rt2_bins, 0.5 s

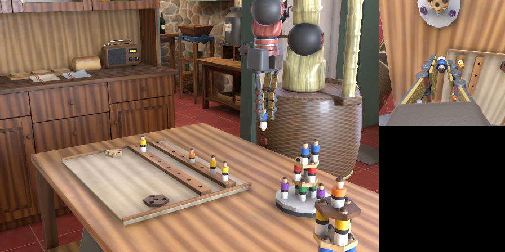R 411 403 224, 0 -1 -100, 93 36 0, 18. Base. Camera 981 1478 537, -30 -91 -28, -95 32 -2

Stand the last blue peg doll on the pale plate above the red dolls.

0 95 203 145 128 128 158 254 128 128 128
